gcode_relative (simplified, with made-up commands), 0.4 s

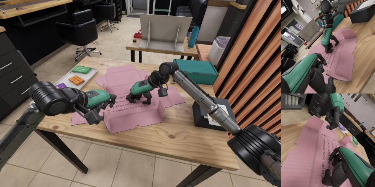R 543 -50 -4, 1 0 -100, 23 97 1, 17, tips 15 24 104, 17 68 105, 7 44 73, -9 41 64, -22 39 58. L 459 83 51, 8 -5 -100, -81 58 -9, 27, tips 19 -18 106, 16 -77 108, 6 -44 74, -9 -40 66, -21 -39 59. Base. Head -6 34. Camera 162 -10 434, 72 -9 -69, -10 -99 2

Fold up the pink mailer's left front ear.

T1 G91 G1 X0.0 Y0.0 Z0.0 A0.0 B0.0 C0.0 S20.1
T2 G91 G1 X6.4 Y-38.9 Z-11.1 A0.0 B0.0 C0.0 S28.8
T2 M100 (thumb) -2.2 1.6 0.7
